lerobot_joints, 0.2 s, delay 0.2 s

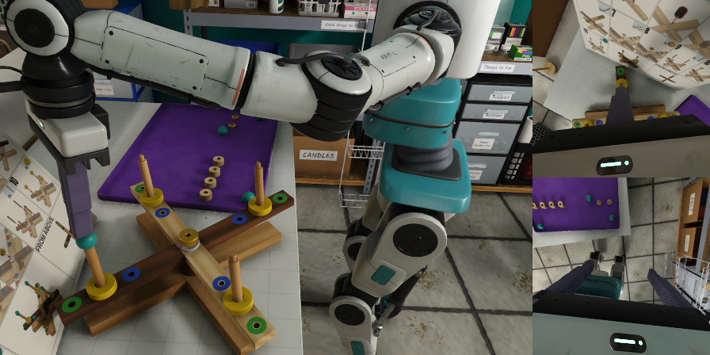R joints 140 38 -92 115 -42 98 -100, 278 -128 347, 0 0 -100, 0 -100 0, 128. L joints 94 72 -75 55 -104 102 38, 446 657 190, 5 8 -100, 84 -54 0, 0. Torso joints 387. Base. Camera 102 991 568, 22 -79 -57, -96 -29 3
{"right_j1.pos": 140.3, "right_j2.pos": 38.1, "right_j3.pos": -92.4, "right_j4.pos": 115.5, "right_j5.pos": -41.6, "right_j6.pos": 98.1, "right_j7.pos": -99.8, "right_grip.pos": 100, "left_j1.pos": 94.3, "left_j2.pos": 71.7, "left_j3.pos": -74.7, "left_j4.pos": 55.0, "left_j5.pos": -103.6, "left_j6.pos": 102.5, "left_j7.pos": 38.3, "left_grip.pos": 0, "t1.pos": 386.8, "forward.pos": 0.0, "left.pos": 0.0, "turn_left.pos": 0.0}

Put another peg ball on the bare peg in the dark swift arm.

{"right_j1.pos": 140.3, "right_j2.pos": 38.1, "right_j3.pos": -92.4, "right_j4.pos": 115.5, "right_j5.pos": -41.6, "right_j6.pos": 98.1, "right_j7.pos": -99.7, "right_grip.pos": 100, "left_j1.pos": 96.5, "left_j2.pos": 72.2, "left_j3.pos": -73.7, "left_j4.pos": 57.9, "left_j5.pos": -104.1, "left_j6.pos": 106.0, "left_j7.pos": 40.2, "left_grip.pos": 0, "t1.pos": 387.0, "forward.pos": -0.1, "left.pos": 0.0, "turn_left.pos": 0.0}
